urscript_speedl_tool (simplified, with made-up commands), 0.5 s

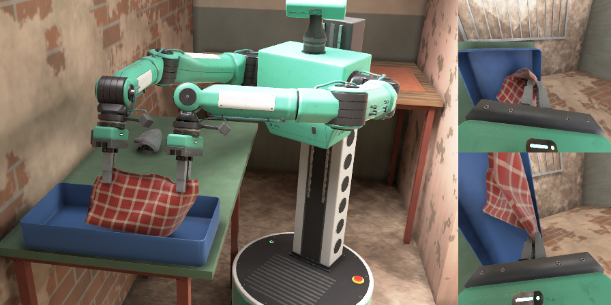R -280 549 1074, -6 92 -40, -15 -40 -90, 3. L -101 555 1048, -6 92 -39, -32 -39 -86, 8. Base. Camera 731, 1 41 91, 100 -2 0

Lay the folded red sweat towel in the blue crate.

right: speedl(in_tool([-0.002, -0.055, 0.112, 0.05, -0.01, -0.01]), a=5)
right: rq_move(243)
left: speedl(in_tool([-0.012, -0.054, 0.112, 0.06, -0.01, -0.01]), a=5)
left: rq_move(245)
set_base([0.000, 0.000, 0.000])
